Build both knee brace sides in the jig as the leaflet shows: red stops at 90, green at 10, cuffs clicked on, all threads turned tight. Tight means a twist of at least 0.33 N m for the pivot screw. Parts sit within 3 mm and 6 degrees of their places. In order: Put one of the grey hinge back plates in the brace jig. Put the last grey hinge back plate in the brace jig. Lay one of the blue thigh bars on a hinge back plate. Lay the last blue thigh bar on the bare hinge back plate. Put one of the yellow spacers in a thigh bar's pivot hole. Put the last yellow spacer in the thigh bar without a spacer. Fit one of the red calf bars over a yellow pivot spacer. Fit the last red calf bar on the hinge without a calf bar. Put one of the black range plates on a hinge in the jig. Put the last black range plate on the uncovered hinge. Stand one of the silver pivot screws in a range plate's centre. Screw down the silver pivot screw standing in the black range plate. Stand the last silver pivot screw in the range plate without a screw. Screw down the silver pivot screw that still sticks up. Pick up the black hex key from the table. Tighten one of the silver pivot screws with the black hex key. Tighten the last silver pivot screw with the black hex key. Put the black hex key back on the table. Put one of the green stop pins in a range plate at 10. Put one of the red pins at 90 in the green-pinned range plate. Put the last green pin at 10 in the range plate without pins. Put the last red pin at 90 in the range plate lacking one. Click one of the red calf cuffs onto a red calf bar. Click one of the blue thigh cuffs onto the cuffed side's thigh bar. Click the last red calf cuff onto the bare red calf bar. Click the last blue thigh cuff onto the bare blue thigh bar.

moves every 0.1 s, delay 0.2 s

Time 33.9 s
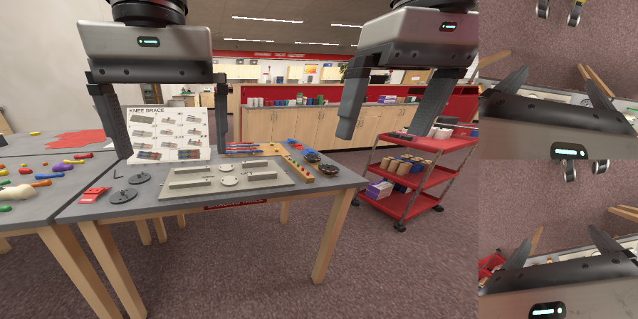C524 R551515302500600500401500485110e600481253 L479519296500600500401500486110e421478256 E491524

hold
R500498500 L500498500
R500492500e500492500 L500492500e500492500
R500484500e500483500 L500484500e500483500
R500477500e500478500 L500477500e500478500
R500473500e498477500 L500473500e501478500
R500476500e499478500 L500476500e501479500
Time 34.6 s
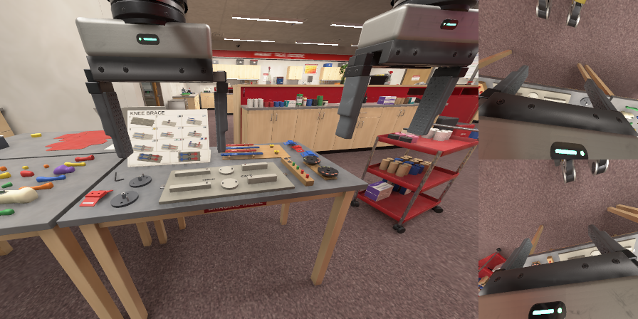C524 R551515302500600500401500485110e600481253 L479519296500600500401500486110e421478256 E491524

R500479500e500479500 L500479500e500479500
R500479500e500479500 L500479500e500479500
R500480500e500479500 L500480500e500479500
R500480500e500480500 L500480500e500479500
R500483500e501481500 L500483500e499480500
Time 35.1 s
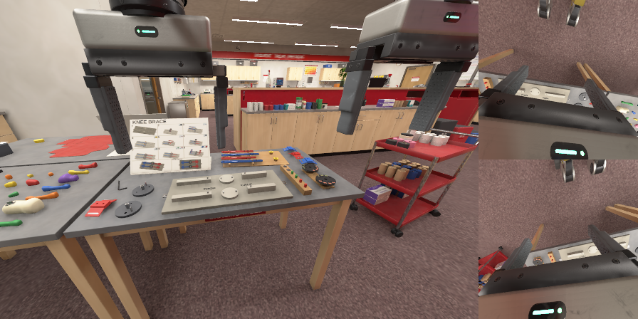C524 R551514302500600500401500485110e599481253 L479518296500600500401500486110e421478256 E491524

R500489500e502484500 L500489500e498483500
hold
hold
hold
hold
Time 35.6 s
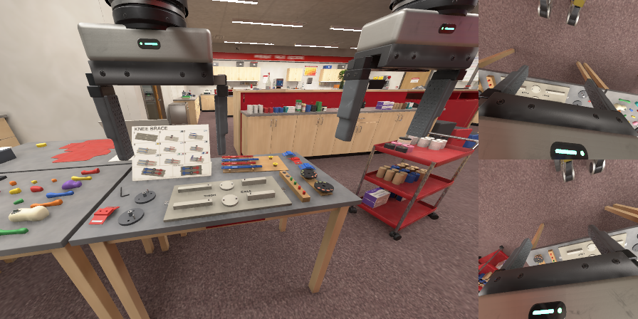C524 R551516302500600500401500485110e600481253 L479520296500600500401500486110e421478256 E491524

hold
hold
R502499500
R505500500501501500500
R508500499501503499500
R512500499502504499500e504500491
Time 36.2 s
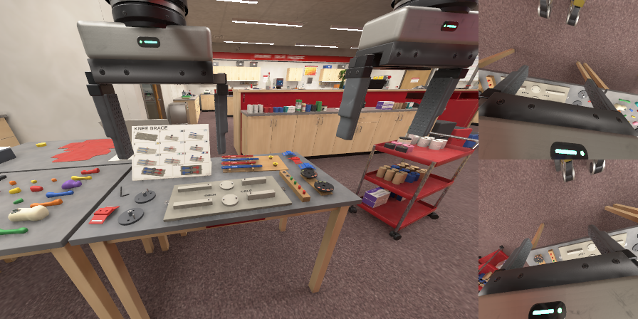C524 R552515302500600500401500486110e601482253 L479519296500600500401500486110e421478256 E491524

R516500499502505499500e506500487
R520501498503505499500e507502485
R523502497503506499500e509504484
R525502496503507499500e510506482
R528503495503508499500e511507481
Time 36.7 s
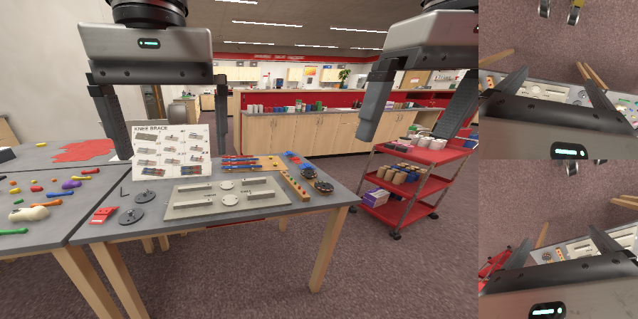C524 R561516301502600505400502495110e604483246 L479520296500600500401500486110e421478256 E491524

R530505494503508499500e511509479
R531507493503508499500e512511478
R531509491503508500500e513514478
R531511490502508501500e514516478
R530515490502508501500e514519479
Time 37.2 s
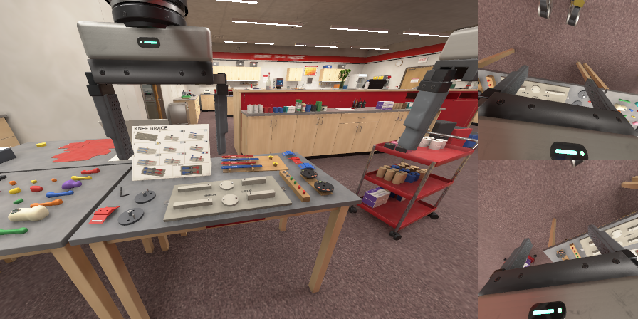C524 R577519297504599510401503511110e611489234 L479520296500600500401500486110e421478256 E491524

R528518490502507501500e514521480
R526520490501506502500e513523482
R523522490500505502500e513525484
R519525491500504502500e513527487
R514526492501502503500e512528489
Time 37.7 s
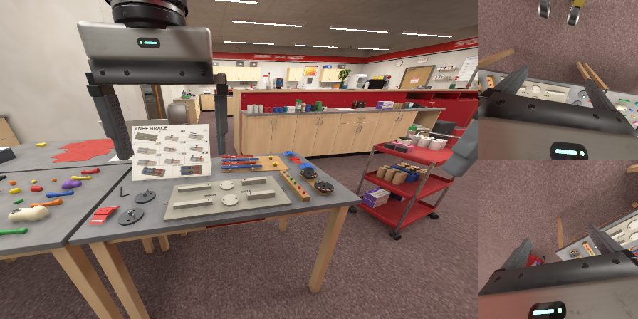C524 R592529292501599513403498523110e619501224 L479520296500600500401500486110e421478256 E491524

R510527494501501503500e511529492
R506528496500499503500e510529497
R502528498500498502500e509529500
R498527500500497502500e508528503
R494525501500495502500e507527507
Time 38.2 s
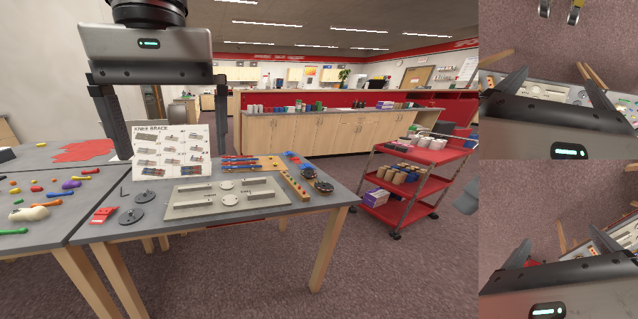C524 R597545289496599514403492523110e625518220 L479520296500600500401500486110e421478256 E491524

R491523503501494501500e506525509
R489521504501494500500e505522511
R487519504501493500500e504520512
R486517505502493499500e503518513
R486514505502493499500e503517514
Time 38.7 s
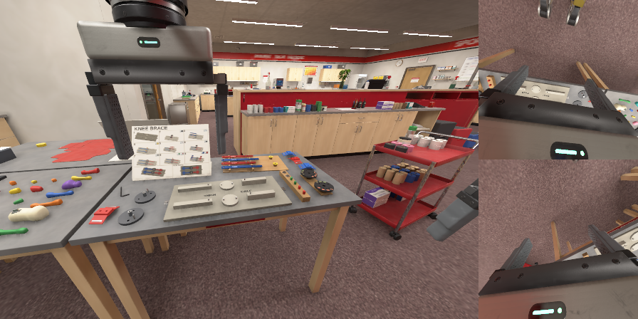C524 R592557290492599515401490512110e628531224 L479520296500600500401500486110e421478256 E491524

R486512505502492498500e503514514
R486510505502492498500e502509514
R486508505502493498500e501508513 Le499501500
R488507504503494498500e499508511
R489506503503494498500e500506510 Le501502500
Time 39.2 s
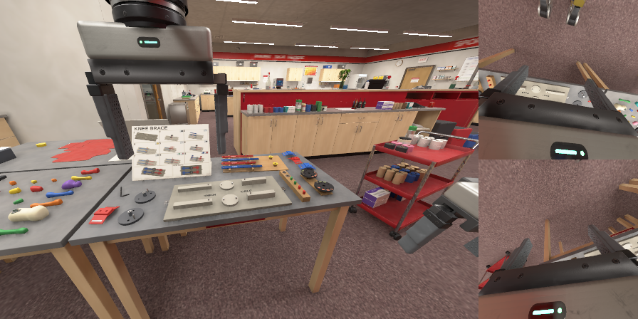C524 R584563293493598518400494498110e629538232 L479519296500600500401500486110e421478256 E491524

R491504503502494497500e499504510
R492503503502495497500e499502509
R493503502502496498500e499502506
R494502501501497499500e500502505
R496501501501498499500
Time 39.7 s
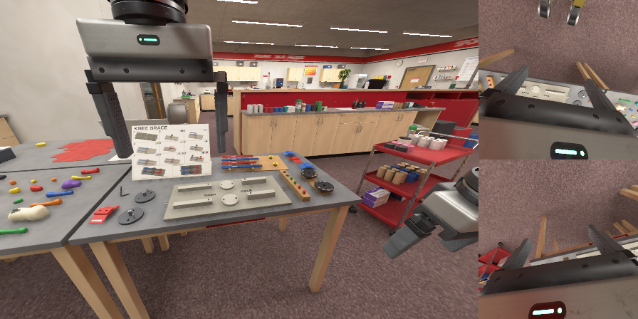C524 R579566295496598521401499488110e629540237 L479519296500600500401500486110e421478256 E491524

R498501501
R499500501500499500500
hold
R500500500
hold
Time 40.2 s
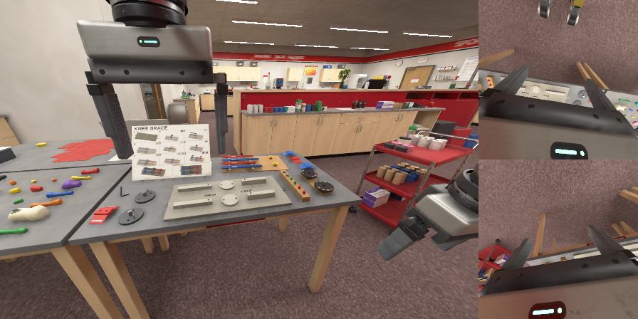C524 R578566295496597522401500485110e629540238 L479519296500600500401500486110e421478256 E491524

hold
L495503498
L488507496501500500500
L477514492502500500500
L467520488503500500500
L458525485504500501500e458512477
L453528483504500501500e456517473
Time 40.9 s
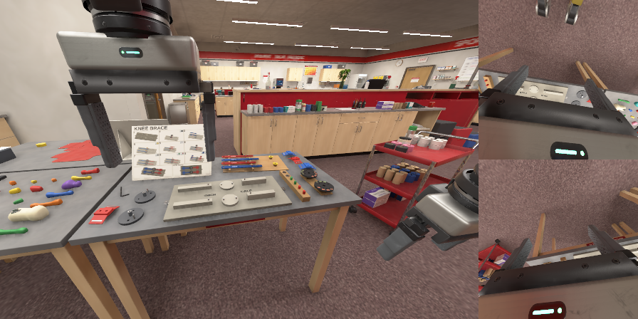C524 R578566295496597522401499485110e629540238 L472524294500600502401500486110e410481252 E491524

L452530482504500501500e455524471
L452530483504500501500e457529470
L452530483504500501500e459535469
L452530482503500501500e461541467
L452530482504500501500e464550466
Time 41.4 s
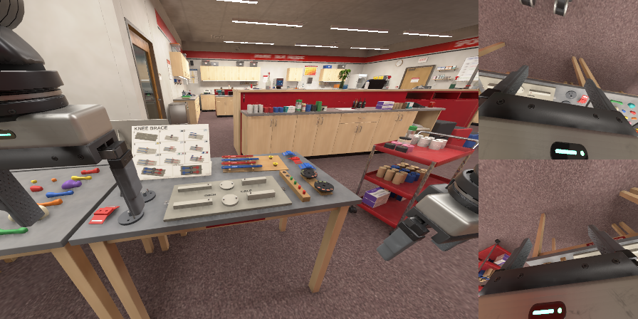C524 R578566295496598522401499485110e629540238 L447540285499599511401500486110e386495236 E491524

L451529482504500501500e469560466
L451530482504500501500
L452529483504500502500
L456526484503499502500
L462523487502499501500
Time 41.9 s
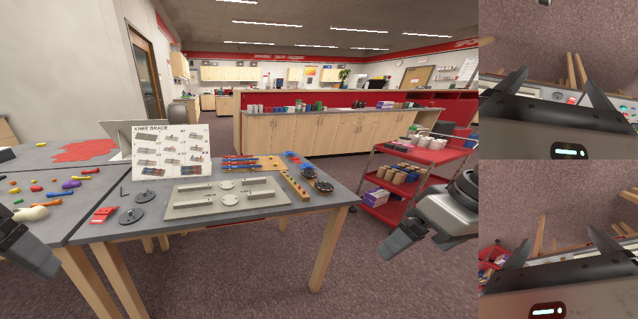C524 R578566295496598522401499485110e629540238 L420557275499598519401501486110e371528215 E491524

L473516491501500501500
L483509494501500501500
L491504497
hold
hold
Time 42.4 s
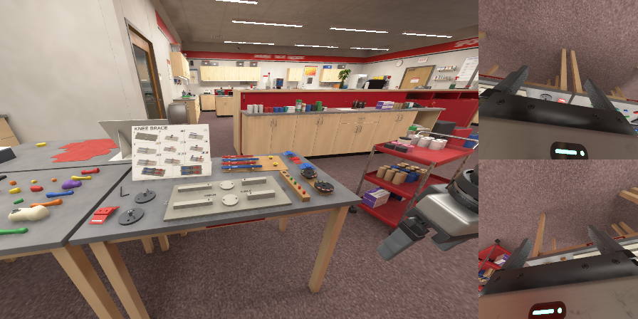C524 R578566295496597522401500485110e629540238 L405566270498597523401501486110e372547204 E491524

hold
B500500495
B500500480
B500500463
R501500499 L501500501 B500500452
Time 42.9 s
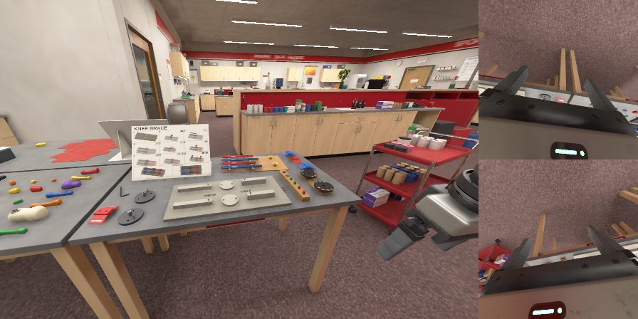C524 R578566295496597522401500485110e630540236 L405566270497597522401500486110e372547206 E491524

B500500452
B500500462
B500500481
B504500496
R499500501 L499500499 B511500501
